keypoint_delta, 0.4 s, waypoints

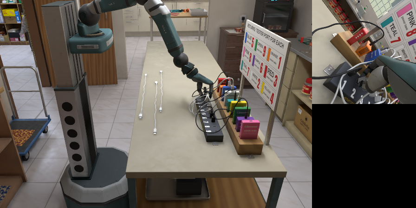R 249 581 1198, 8 96 -26, 99 -11 -11, 1, tips 11 37 123, 17 60 125, 6 45 63. Base. Camera 639, -1 45 89, 100 1 0

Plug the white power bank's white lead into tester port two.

R499512499502499502494501502t508533484i506466482m500500500 B500500499
